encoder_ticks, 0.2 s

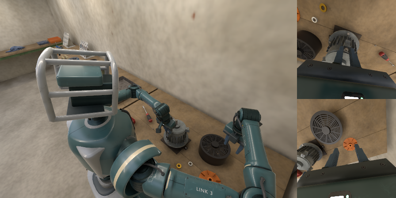R joints 89 63 -81 93 -90 98 -140, 476 -362 253, 0 1 -100, -16 -99 -1, 50. L joints 77 10 -86 109 -113 97 103, 371 -39 176, 20 -1 -98, -11 99 -3, 20. Torso joints 444. Base. Camera -29 -423 869, 46 64 -61, 76 -64 -10
3057,2763,1129,3108,1028,3159,450,50,2925,2159,1075,3284,765,3151,3218,20,444,0,0,2048

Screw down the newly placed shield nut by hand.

3056,2763,1129,3108,1027,3158,450,50,2891,2156,1101,3285,734,3180,3549,20,445,0,0,2048
